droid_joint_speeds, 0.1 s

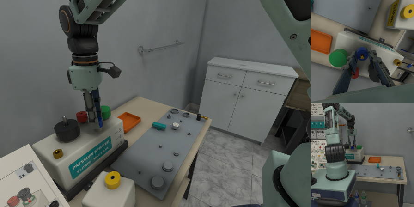R joints -26 40 -32 82 22 64 136, 593 59 947, 1 1 -100, -58 82 0, 32. Torso joints 314. Base. Camera 224 315 1232, 44 -76 -47, -86 -51 3

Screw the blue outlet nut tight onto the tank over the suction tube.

[0.00, -0.02, 0.00, 0.02, 0.00, -0.01, 0.00, 0.66, 0.000, 0.000, 0.000, 0.00]
